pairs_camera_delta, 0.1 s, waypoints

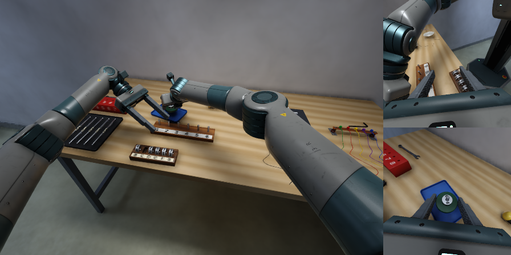R -108 -114 913, -27 13 95, 92 -24 29, 69. L -125 -21 677, 75 66 4, -46 56 -68, 80. Camera 553, 0 -77 -64

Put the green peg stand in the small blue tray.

R: position x=+1 y=-1 z=-2 rotation rx=+0.1 ry=+0.0 rz=+0.0 grip=-12 | L: position x=+2 y=+0 z=-1 rotation rx=-0.1 ry=+0.2 rz=-0.1
